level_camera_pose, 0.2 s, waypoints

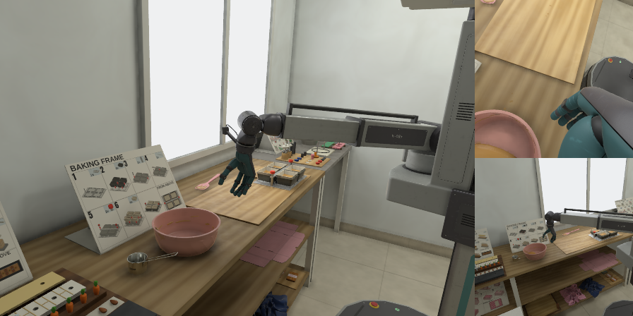R -14 373 1048, -54 78 -32, 51 60 61, 66, tips 15 7 122, 21 88 123, 4 89 123, -12 89 119, -28 89 104. Base. Camera 570, 1 25 97, 100 -4 0
R496593512446578468551560561066t500500500i500500500m500500500r500500500l500500500 B500500500

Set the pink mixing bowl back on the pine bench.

R498592511447578468551560561066r500501500
